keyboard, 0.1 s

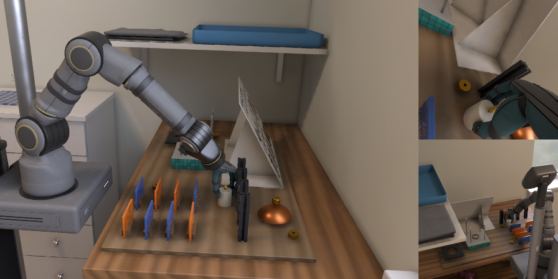R 59 495 943, 0 100 0, 82 0 57, 31, tips 13 19 104, 20 63 105, 5 62 105. Base. Camera 1344, 1 34 94, 100 -3 0

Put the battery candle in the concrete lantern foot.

> x15
